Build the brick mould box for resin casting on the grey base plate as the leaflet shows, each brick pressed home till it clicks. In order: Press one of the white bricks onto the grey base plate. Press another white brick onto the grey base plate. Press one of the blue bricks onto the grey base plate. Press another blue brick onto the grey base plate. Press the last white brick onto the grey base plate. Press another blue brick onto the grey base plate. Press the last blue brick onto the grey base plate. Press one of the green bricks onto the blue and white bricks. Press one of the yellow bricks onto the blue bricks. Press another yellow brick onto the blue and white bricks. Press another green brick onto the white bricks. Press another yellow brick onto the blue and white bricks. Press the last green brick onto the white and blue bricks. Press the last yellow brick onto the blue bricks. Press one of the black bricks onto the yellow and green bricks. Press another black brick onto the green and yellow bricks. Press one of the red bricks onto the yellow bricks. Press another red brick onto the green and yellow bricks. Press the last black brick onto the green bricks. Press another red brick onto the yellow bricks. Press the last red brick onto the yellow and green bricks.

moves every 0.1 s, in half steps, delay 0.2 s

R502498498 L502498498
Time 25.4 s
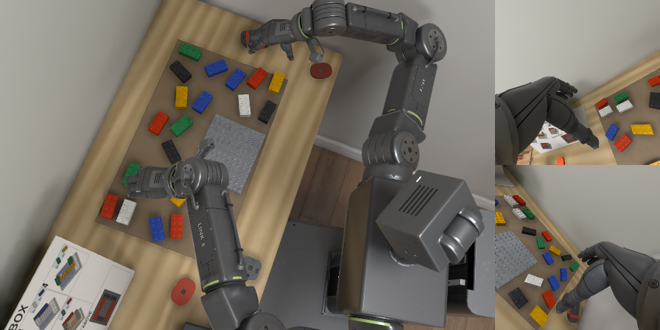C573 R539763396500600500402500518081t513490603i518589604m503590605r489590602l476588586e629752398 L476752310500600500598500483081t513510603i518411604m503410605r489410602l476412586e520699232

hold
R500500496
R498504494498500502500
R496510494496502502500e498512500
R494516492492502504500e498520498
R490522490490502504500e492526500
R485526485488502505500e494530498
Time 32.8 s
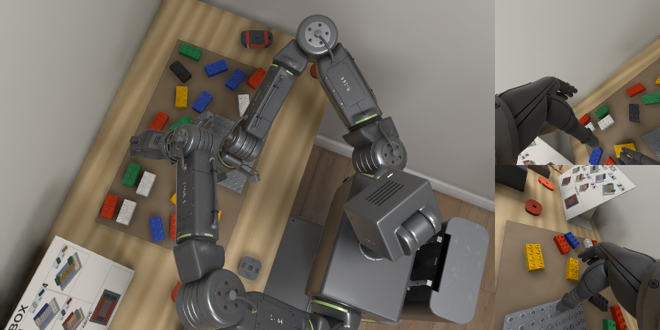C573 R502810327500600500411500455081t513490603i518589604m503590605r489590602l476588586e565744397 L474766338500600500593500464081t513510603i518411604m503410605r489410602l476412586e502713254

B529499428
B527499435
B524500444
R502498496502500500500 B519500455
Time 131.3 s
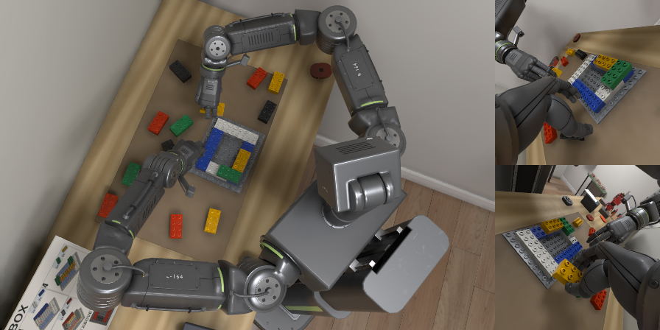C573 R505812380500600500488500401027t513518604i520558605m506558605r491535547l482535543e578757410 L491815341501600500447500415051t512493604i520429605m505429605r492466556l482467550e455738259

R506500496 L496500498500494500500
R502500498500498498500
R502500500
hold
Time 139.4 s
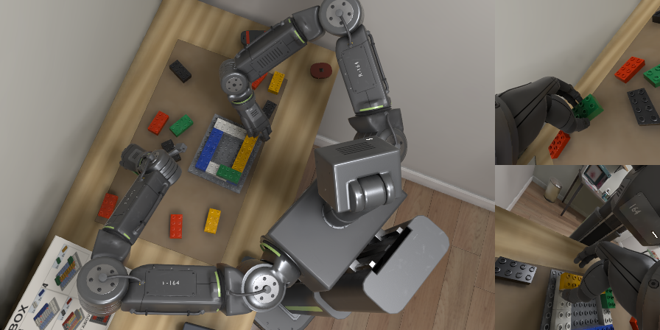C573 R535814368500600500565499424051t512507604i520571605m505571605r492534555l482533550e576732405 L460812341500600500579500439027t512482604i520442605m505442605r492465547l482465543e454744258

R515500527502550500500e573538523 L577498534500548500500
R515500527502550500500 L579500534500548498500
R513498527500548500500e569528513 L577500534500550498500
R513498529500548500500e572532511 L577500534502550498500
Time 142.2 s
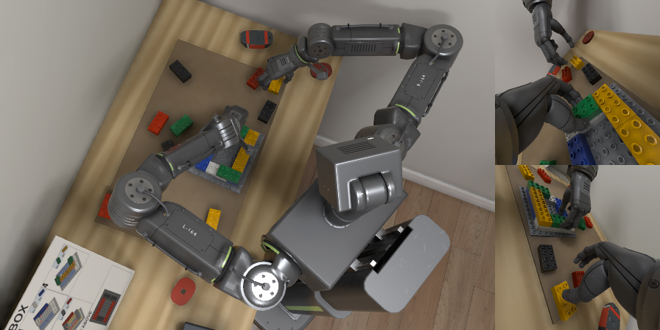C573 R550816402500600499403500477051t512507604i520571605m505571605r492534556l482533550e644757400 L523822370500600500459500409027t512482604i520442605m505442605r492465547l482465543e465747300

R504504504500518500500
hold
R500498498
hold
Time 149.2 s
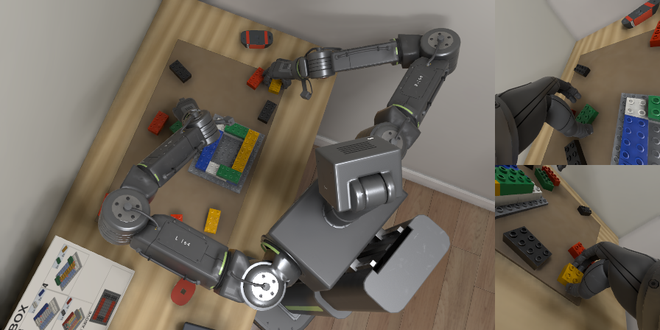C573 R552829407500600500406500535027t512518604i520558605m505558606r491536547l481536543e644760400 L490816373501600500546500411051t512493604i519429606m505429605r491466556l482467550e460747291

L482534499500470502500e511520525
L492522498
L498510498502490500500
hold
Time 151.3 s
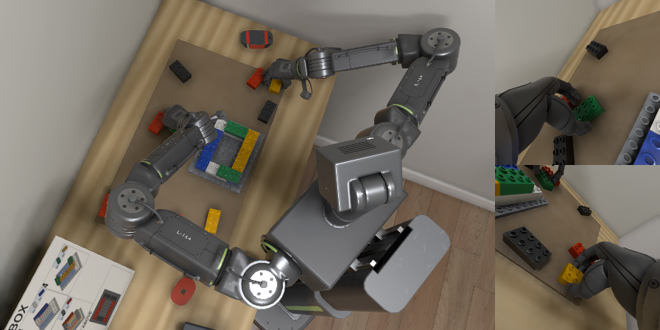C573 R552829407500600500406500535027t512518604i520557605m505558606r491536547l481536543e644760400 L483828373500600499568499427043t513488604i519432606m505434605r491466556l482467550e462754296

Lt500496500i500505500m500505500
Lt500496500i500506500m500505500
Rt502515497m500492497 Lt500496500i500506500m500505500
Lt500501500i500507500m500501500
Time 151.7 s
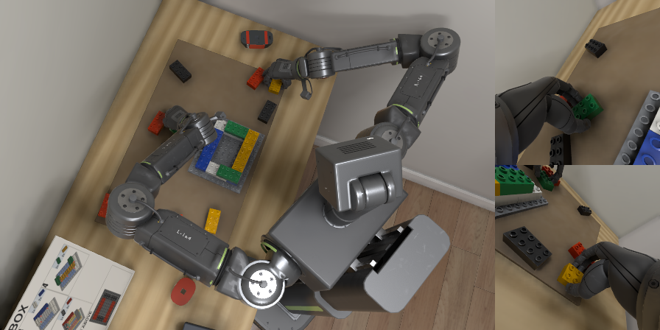C573 R552829407500600500406500535027t512518604i520557605m505558606r491536547l481536543e644760400 L483829373500600500568499427032t513483604i519437606m505440605r491466556l482467550e462756296

Li500507500
Lt500495499i500503499m500503499
L500500496t501487497i500503498m500506498r500500498l501500499
Lt502481496i499505498m500508498l501500498
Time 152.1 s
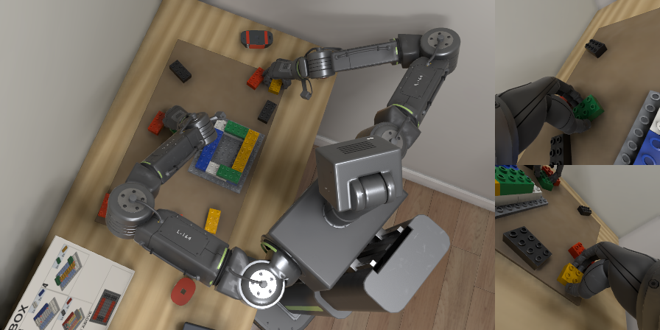C573 R552829407500600500406500535027t512518604i520557605m505558605r491536547l481536543e644760400 L483829373500600500568499427030t512485605i520443606m505441605r491466556l482467550e462756296

Li499506498r500500497
Lt501485497i499507499l501500498
L500494498i499508498m499508497r500500498l501500498
L500486498r500500498
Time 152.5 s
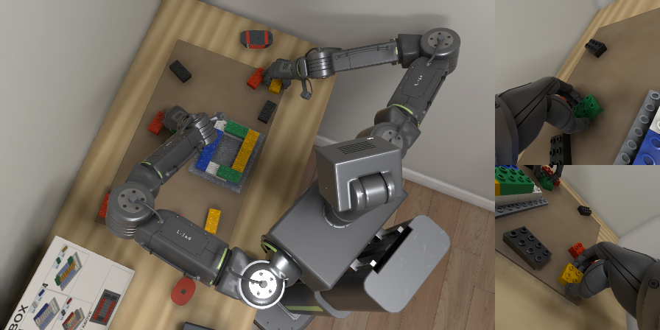C573 R552829407500600500406500535027t512518604i520557605m505558605r491536547l481536543e644760400 L483829373500600500568500427027t513481604i520442605m506442606r492466553l482467548e462756296

L500472498r500500498l500500498
L500456498e498470494
L502446496502508500500r500500498l500500498
L502444492502522500500
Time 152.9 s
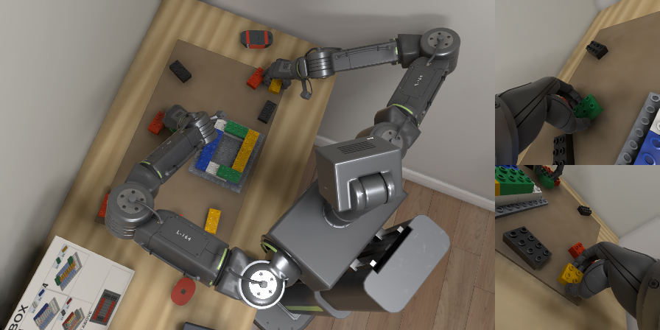C573 R552829407500600500406500535027t512518604i520557605m505558605r491536547l481536543e644760400 L483826373500600500568499427027t513482604i519442605m505443605r492466551l483467546e462755295

L507448486500536500500
R500498498502500500500 L511450478500544500500i500507498r500499498l500499499
L517454471500548500500
L522464461500550500500e483470445
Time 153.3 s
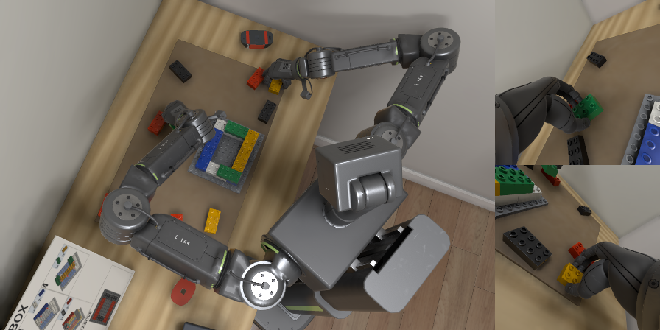C573 R552829407500600500406500535027t512518604i520557605m505558605r491536547l481536543e644760400 L484818372500600500558500418027t513482604i519442605m505443605r492467549l482467544e460749292

L526474455500552500500e484478447
L528486451500552500500e486484449
L530492449500550500500e486488449
L529498447500550500500e490490453
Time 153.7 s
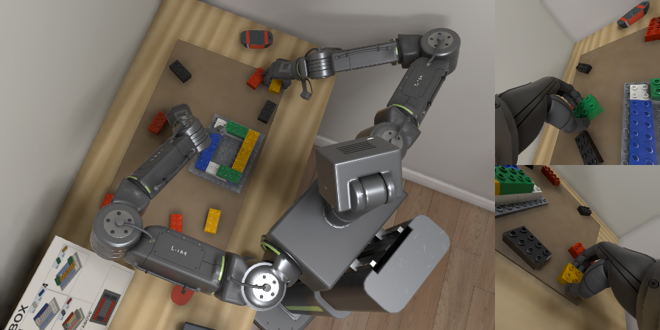C573 R552829408500600500406500535027t512518604i520557605m505558605r491536547l481536543e644760400 L487812366500600500532500405027t513482604i520442605m505443605r492466548l482466544e458744283

L530498447500550498500e490488451
L530500447500550498500
L530500447500550498500
L530502447500550500500
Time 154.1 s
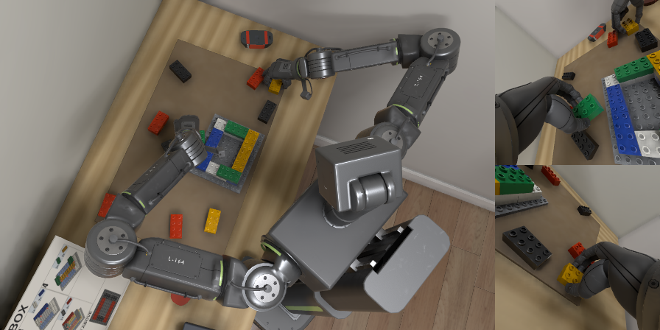C573 R552829408500600500406500535027t512518604i520557605m505558605r491536547l481536543e644760400 L493812358500600500503500400027t513482604i520442605m505443605r492466548l482466544e456742275

L528506451500550500500
L526508457500546500500
L524512461500534498500
L522514463500520500500e500498490
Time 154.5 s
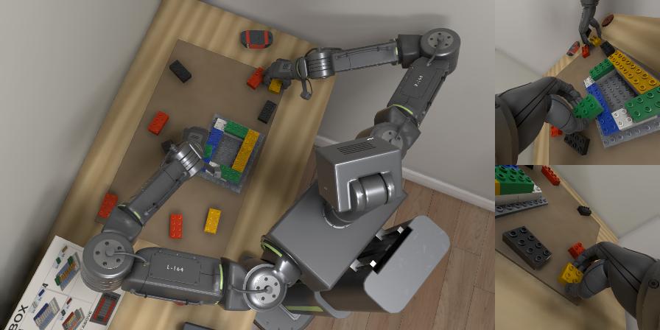C573 R552829407500600500406500535027t512518604i520557605m505558605r491536547l481536543e644760400 L498812350500600501474500404027t513482604i520442605m505443605r492466548l482466544e455741268

L517522471e496508492
L513532481
L509538488
L508536492
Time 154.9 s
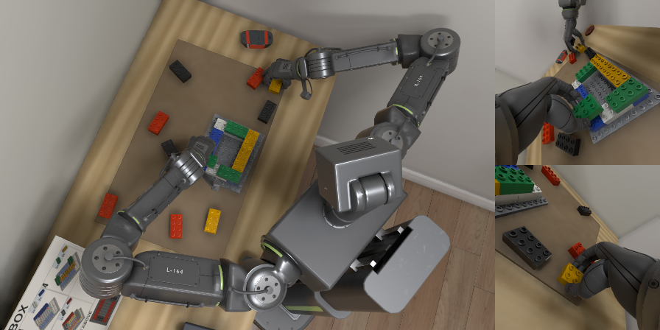C573 R552829407500600500406500535027t512518604i520557605m505558605r491536547l481536543e644760400 L501815344500600501462501407027t513482604i520442605m505443605r492466548l482466544e455740265

L508528494
L508520494
L508512494
L504506496
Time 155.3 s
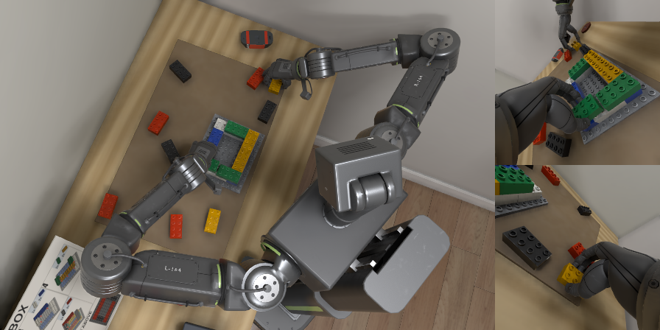C573 R552829408500600500406500535027t512518604i520557605m505558605r491536547l481536543e644760400 L502821343500600500462500407027t513482604i520442605m505443605r492466548l482466544e454745266

hold
Rt500515496
hold
hold
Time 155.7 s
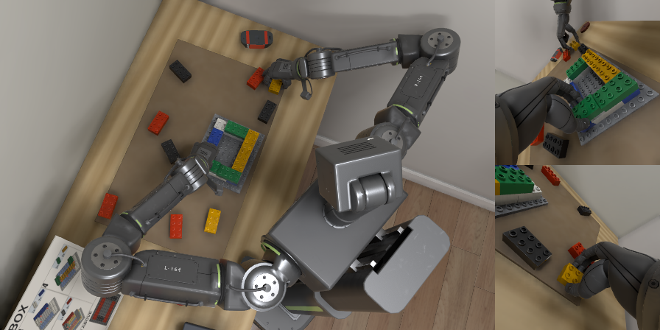C573 R552829407500600500406500535027t512518604i520557605m505558605r491536547l481536543e644760400 L503822343500600501462500407027t512482604i520443605m505443605r492466548l482466544e454747267

L498500496
L496500494500502498500
hold
L498502494
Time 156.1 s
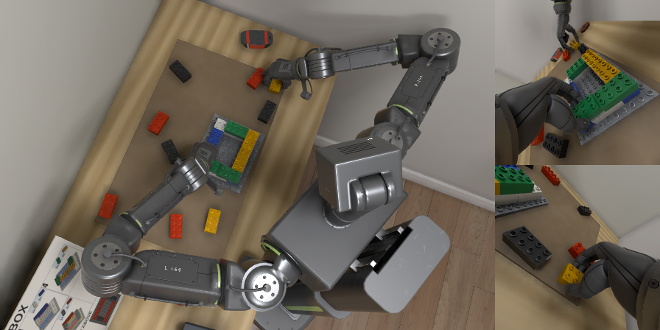C573 R552829408500600500406500535027t512518604i520557605m505558605r491536547l481536543e644760400 L503822343500600500462500407027t512482604i520442605m505442605r492466548l482466544e454747267

L500504496500500500500
hold
hold
L500504496
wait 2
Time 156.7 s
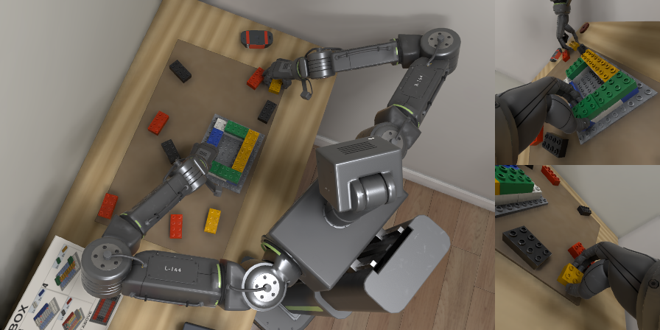C573 R552829408500600500406500535027t512518604i520557605m505558605r491536547l481536543e644760400 L503822343500600500461501408027t512482604i520442605m505442605r492466548l482466544e454747266

L500508498t502480495i498509498m500510497r500499499l500499499
L500514498t504467487i497516495m500516493r500499500l500499500
L500520496t506457478i497522491m499522489
L500526496i498522492r499499500
R500500498 L500528496t506457478i498522492
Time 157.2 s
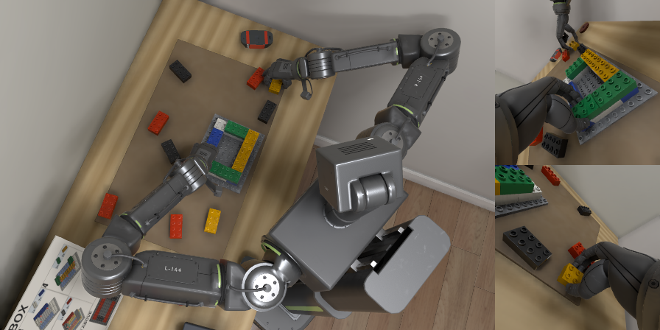C573 R552829407500600500406500535027t512518604i520557605m505558605r491536547l481536543e644760400 L503823343500600501461501408026t512481604i519443605m506443604r492465548l482465543e454747266

L500528496m497521491r500499499l500500499
Li498522491
hold
Rt502515497m500493498
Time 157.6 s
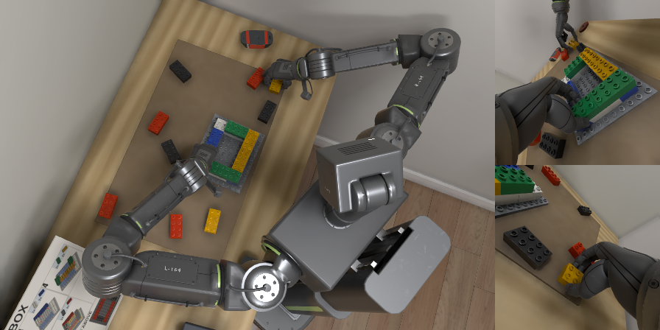C573 R552829407500600500406500535027t512518604i520557605m505558605r491536547l481536543e644760400 L503824343500600501461501408025t511481604i518444605m503443604r491464547l482465543e453749266

hold
hold
L498508498t505465486i496516494m504517493
L500500498t501487498i498506499m502506499
L500498498t500501500i500499500m499500500
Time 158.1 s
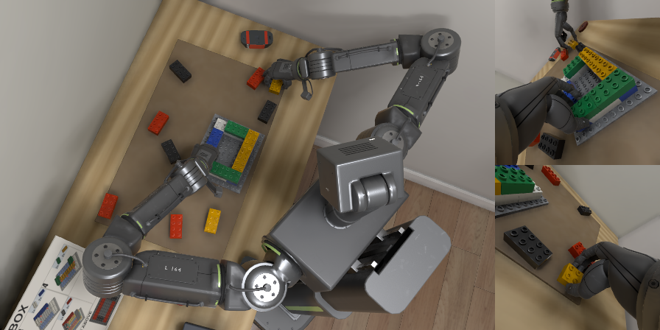C573 R552829407500600500406500535027t512518604i520557605m505558605r491536547l481536543e644760400 L503825343500600501461501408025t511481604i522444605m500444604r492464547l482465543e453749267

L500498498t500501500m499499500
L500492496t500501500i501498500m499498500
L498482496t500501500i501498500m499498500
L498460496t500505499i500494500m500494500r500501501l500500501
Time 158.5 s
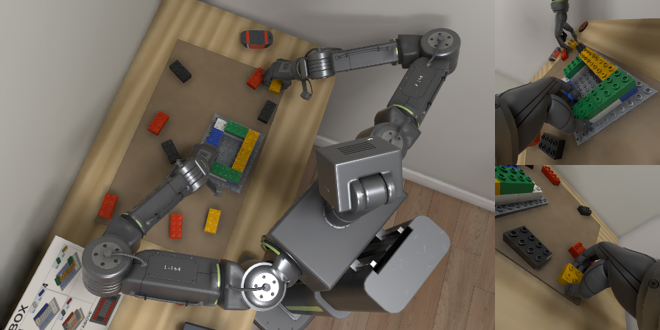C573 R552829407500600500406500535027t512518604i520557605m505557605r491536547l481536543e644760400 L503824343500600500461500408029t511484605i521442605m500442604r492464547l482465543e453749267

L498444494500502500500t501509499i499489500m500486500r500500503e508446490
L501448482500514500500t501508500i499489501m504487501r500502505l500501503e509444482
L503466470500528500500i499493500m504492500r500501503l501502505e505464474
L504482458500540500500t501501500i499497500m504499500r500502503e502490466
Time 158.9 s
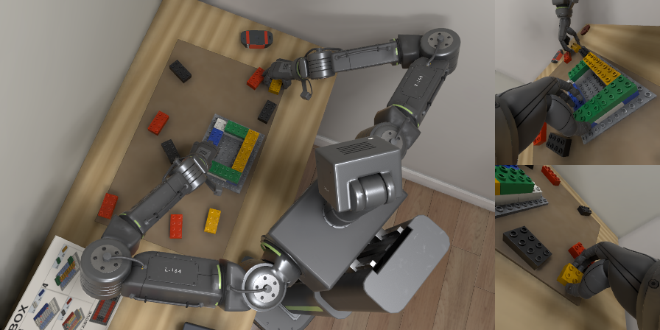C573 R552829407500600500406500535027t512518604i520557605m505558605r491536547l481536543e644760400 L503818342500600500461500408044t512490604i521434605m499432605r492464549l481465543e454744265

L504492448500546500500m503501500r500501503l500500503e498506458
L507496444500550500500l500500501
L507498442500552500500l500500501
L507500444500552500500r500500502l501501502
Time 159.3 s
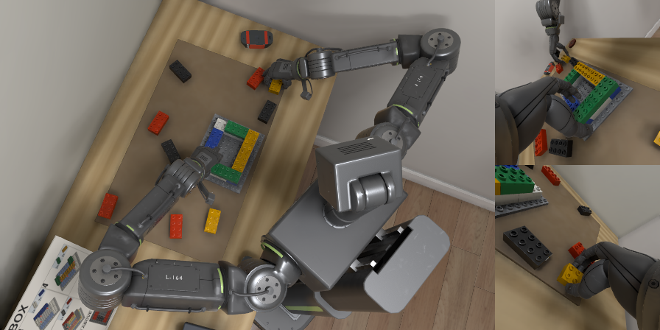C573 R552829407500600500406500535027t512518604i520557605m505558605r491536547l481536543e645760400 L503815336500600500442500419051t513493604i520429605m504429605r492466553l482467548e454740260

L507500444500552500500l500500501
L507500444500552498500l500500501
L507500442500552500500
L507500442500552500500
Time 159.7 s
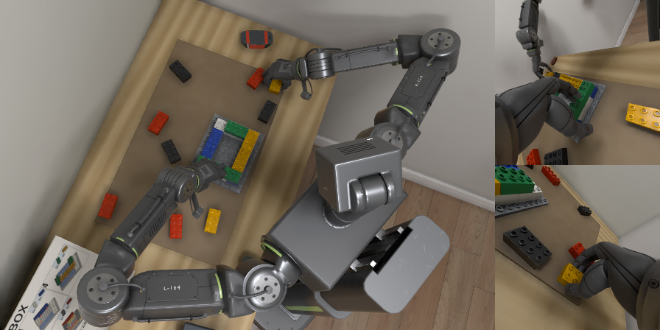C573 R552829407500600500406500535027t512518604i520557605m505558605r491536547l481536543e644760400 L504814326500600500420500440051t513492604i520429605m505429605r492467555l482467550e454744253

L507500442500552500500e501510480
L509502442498550500500
L507504444498550500500
L507510446498550500500
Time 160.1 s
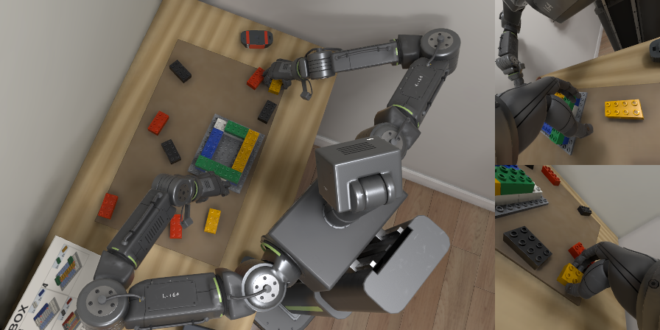C573 R552829407500600500406500535027t512518604i520557605m505558605r491536547l481536543e644760400 L505814317500600501406500466051t513492604i520429605m505429605r492467556l482467550e454748247

L506518448500552500500
L506528454500552500500
L504536460500550500500
L503536472500544500500e495512528
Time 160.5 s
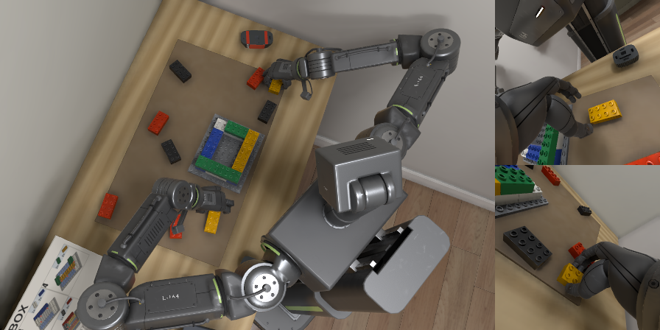C573 R552829407500600500406500535027t512518604i520557605m505558605r491536547l481536543e645760400 L507816308500600500400500495051t513492604i520429605m505429605r492467556l482467550e454750246

L503534482500536500500e496508536
Le497500526
Re498502500
L500502498500504500500
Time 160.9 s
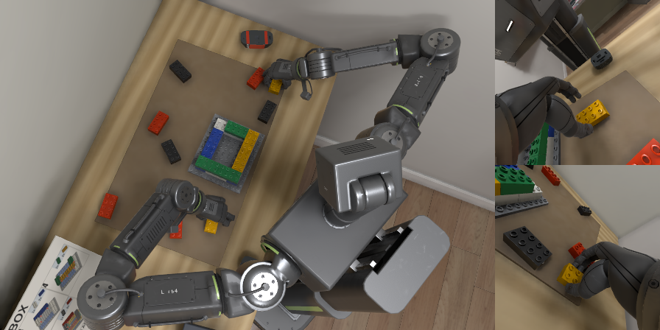C573 R552829407500600500406500535027t512518604i520557605m505558605r491536547l481536543e644760400 L507822304501600500402501519051t513492604i520429605m505429605r492467556l482467550e453753249

hold
hold
hold
L500518500500500502500t500494500i500505500m500505500
L500534500
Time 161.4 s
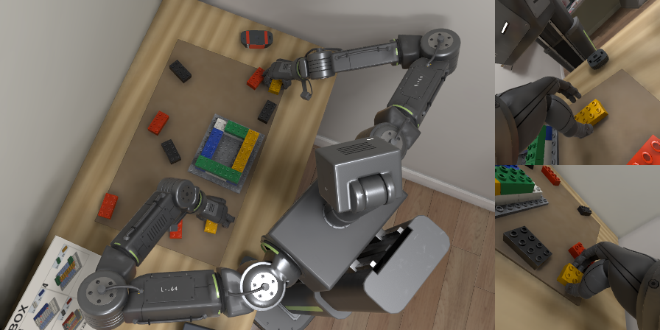C573 R552829407500600500406500535027t512518604i520557605m505558605r491536547l481536543e645760400 L507823304501600500403501522051t513492604i520429605m505429605r492467556l482467550e453753251

L500538500i500505500m500505500
L500528500t500495500i500505500m500505500
L500514498500502500500i500505500m500505500
Lt500496500i500505500m500505500
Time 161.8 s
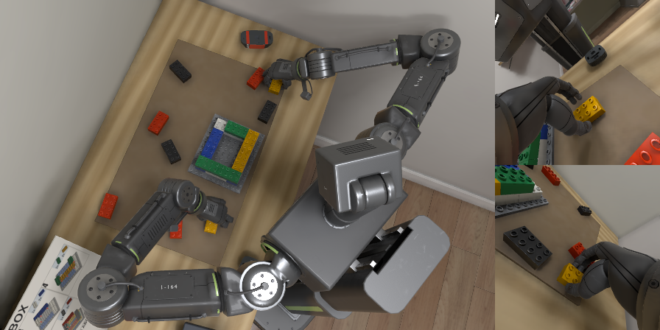C573 R552829407500600500406500535027t512518604i520557605m505558605r491536547l481536543e645760400 L507827304500600500403500522041t513487604i520434605m505433605r492467556l482467550e453755253

Lt500497500i500505500m500505500
Lt500497500i500505500m500504500
Lt500497500i500505500m500504500
Lt500501500i500501500m500502500
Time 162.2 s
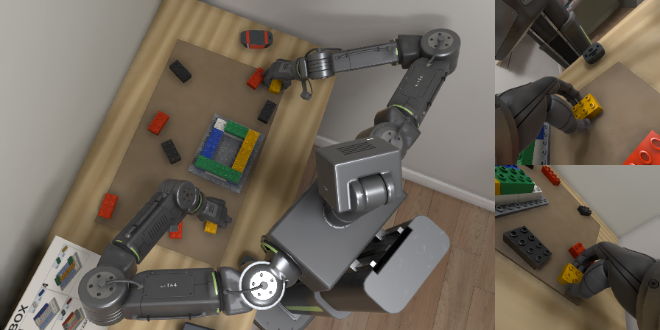C573 R552829407500600500406500535027t512518604i520557605m505558605r491536547l481536543e645760400 L507829304500600500403500523031t513483604i520439605m505439605r492467556l482467550e453756253

Lt500495499i499502499r500500499
Lt501489498i499505499m500504499r500500498l500500498
Lt501484497i499507498m500506498r500500497l501500498
hold
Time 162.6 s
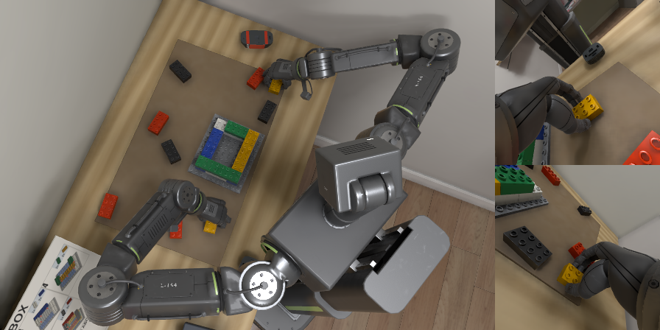C573 R552829407500600500406500535027t512518604i520557605m505558605r491536547l481536543e645760400 L507829304500600500403500523030t513484604i520442605m505441605r492467555l482467550e453756253

Lt501485497i499509498m500508497r500500498l501499498
Lr500500498
L502496498r500500498l500500498
L502486498i499508498r500500498l500500498
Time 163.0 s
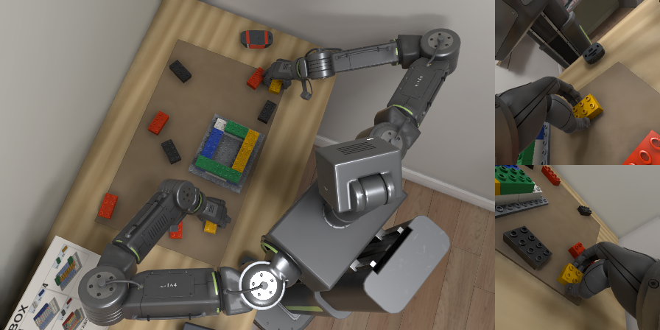C573 R552829407500600500406500535027t512518604i520557605m505558605r491536547l481536543e645760400 L507829304500600500403500523027t513481604i520442605m505442605r492467553l483467548e453756253

L500472498
L500456498m500507498r500500498l500500498
L500438510e502466500
L501420526500504500500
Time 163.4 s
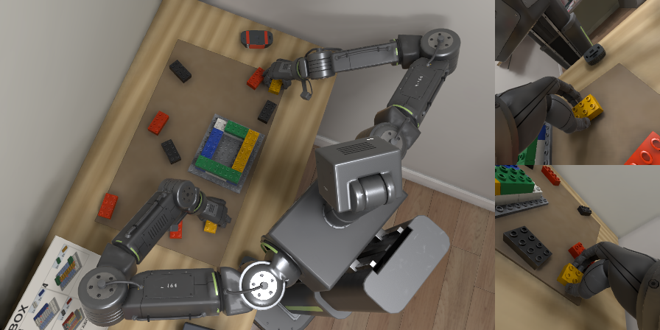C573 R552829407500600500406500535027t512518604i520557605m505558605r491536547l481536543e645760400 L507827304500600500403500523027t513482604i520442605m505442605r492467550l482466545e453755253

L499422558500508500500r499499499l500499499
L498442592500512500500
L496468622500514500500e508482623
L496486636500514500500e518492637
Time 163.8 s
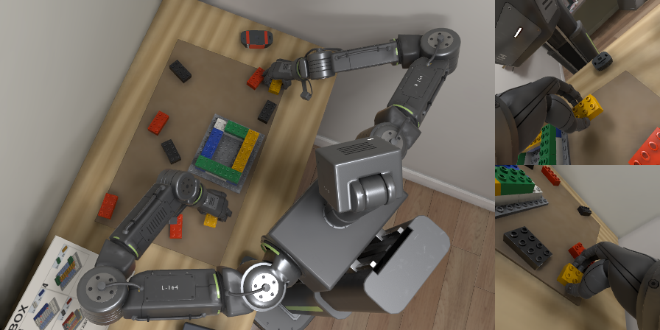C573 R552829407500600500406500535027t512518604i520557605m505558605r491536547l481536543e644759400 L507816308500600500403500525027t513482604i520442605m506442605r492466549l482466544e453749255

L497496642500514500500r500499499l500499499
L499498642502514500500e538510638
L500504634502512500500e546502628
L498510618504510500500e549502612
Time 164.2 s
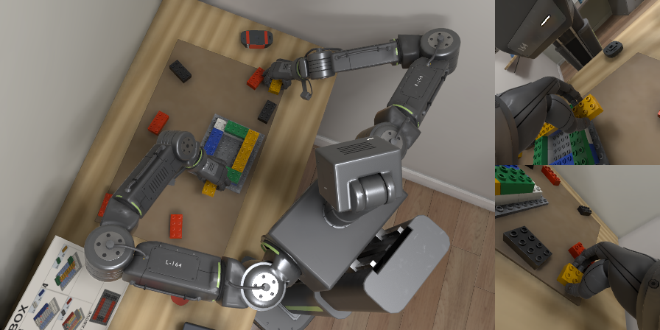C573 R552829407500600500406500535027t512518604i520557605m505558605r491536547l481536543e644760400 L505812329500600499405500533027t513482604i520442605m506442605r491466548l482465543e455747276

L498516594504508500500e544506588
L497518568
L496524542502502502500
L497534520
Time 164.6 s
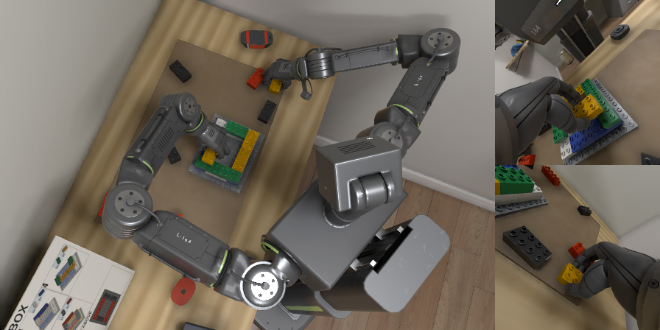C573 R552829407500600500406500535027t512518604i520557605m505558605r491536547l481536543e644760400 L505813350500600499408501539027t513482604i520442605m506442605r491465547l482465543e462748296

L498538504
L498536494
Ri500494498 L496528490
L496520490
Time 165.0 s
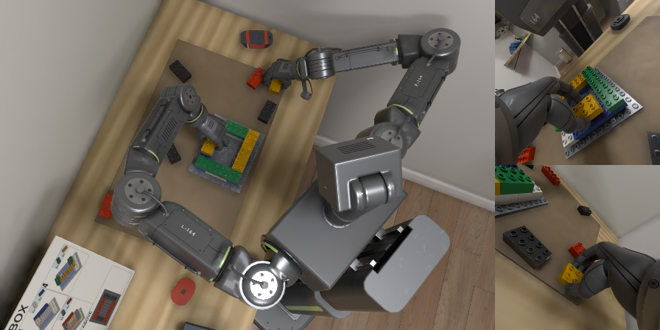C573 R552829407500600500406500535027t512518604i520557605m505558605r491536547l481536543e645760400 L505818356500600499408500540027t513482604i520442605m506442605r491465547l482465543e465752301

L496512492
L498506494
hold
hold
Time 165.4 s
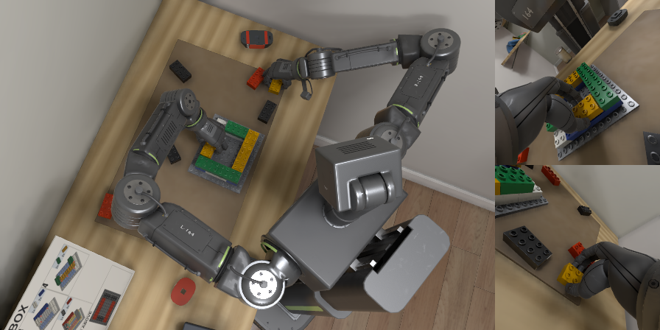C573 R552829407500600500406500535027t512518604i520557605m505558605r491536547l481536543e645760400 L504822355500600500408500540027t513482604i520442605m506442605r491465547l482465543e465754300

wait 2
L498500498500498500500
L498498498
L498500498
L498502496
L498502496
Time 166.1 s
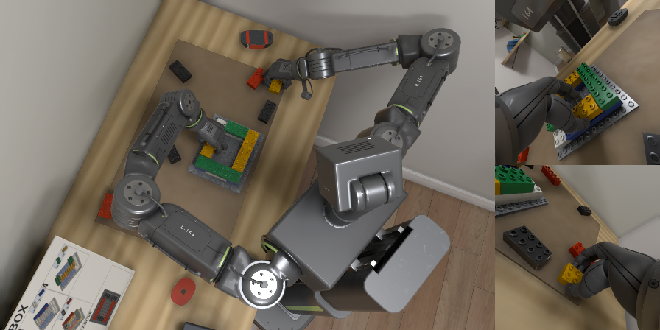C573 R552829407500600500406500535027t512518604i520557605m505558606r491536547l481536543e645760400 L504822355500600500408500539027t513482604i520443605m506442605r491465547l482465543e464754300

L498504496
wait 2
L498508496t503480495i499509498m499509497r500499500
L498514496t505467487i498516495m499516493l500501501
L500520496t506457478i497522492m499521490e504506506
